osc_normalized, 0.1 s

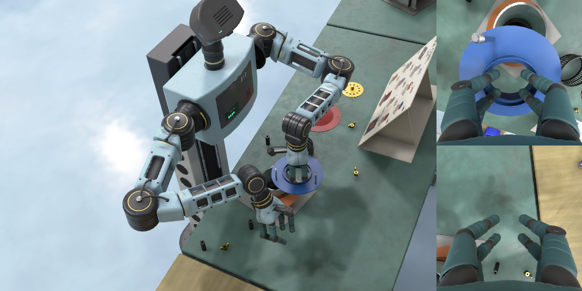R 430 -266 952, 41 -1 -91, -1 -100 0, 30, tips 18 -23 131, 19 23 131, -19 23 131, -19 -23 131. L 356 -42 945, 0 0 -100, -55 83 0, 32, tips 19 26 130, 19 -23 129, -19 -22 129, -19 25 130. Base. Camera 885 -961 2292, -45 49 -74, 82 56 -13

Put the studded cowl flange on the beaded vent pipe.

[0.000, 0.000, 0.000, 0.000, 0.000, 0.000, 0.45, 0.000, 0.000, 0.000, 0.000, 0.000, 0.000, 0.000, 0.000, 0.000, 0.000, 0.000, 0.000, -0.029, -0.012, 0.000, 0.000, 0.000, 0.000, -1.00, 0.000, 0.000, 0.000, 0.000, 0.000, 0.000, 0.000, 0.000, 0.000, 0.000, 0.000, 0.000, 0.000, 0.000, 0.000]
